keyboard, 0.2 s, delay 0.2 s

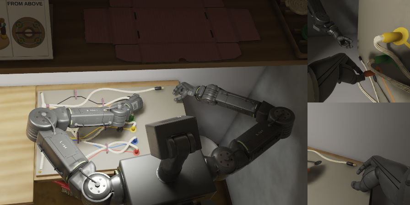R 286 1334 954, -57 82 -9, -15 0 99, 13, tips 13 21 105, 13 57 106, 5 37 62, -8 34 55, -18 33 50. L 91 1326 899, -20 65 74, -96 4 -29, 0, tips 13 -31 105, 14 -46 106, 5 -37 55, -8 -35 49, -18 -34 44. Base. Camera 1385, 12 82 56, 99 -14 0

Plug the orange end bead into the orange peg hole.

L> f4
